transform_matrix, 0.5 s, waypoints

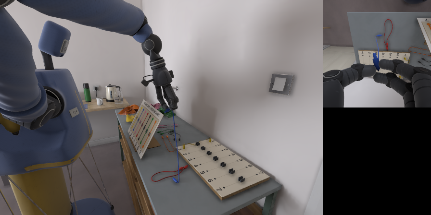R 641 -283 371, 28 -2 -96, -20 98 -8, 0, tips 0 -14 159, 15 12 161, -15 3 159. Base. Camera 519 -889 566, 13 95 -29, 99 -14 -1
matrix: -0.938 -0.200 0.284 0.641 -0.214 0.977 -0.020 -0.283 -0.273 -0.080 -0.959 0.371; gripper: 0.000; thumb: 0.000 -0.014 0.159; index: 0.015 0.012 0.161; middle: -0.015 0.003 0.159
base: 0.000 0.000 0.000

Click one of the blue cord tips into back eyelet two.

matrix: -0.468 -0.804 0.367 0.627 -0.867 0.498 -0.014 -0.250 -0.171 -0.325 -0.930 0.475; thumb: 0.000 -0.011 0.158; index: 0.015 0.009 0.159; middle: -0.015 0.004 0.159
base: 0.000 0.000 -0.001
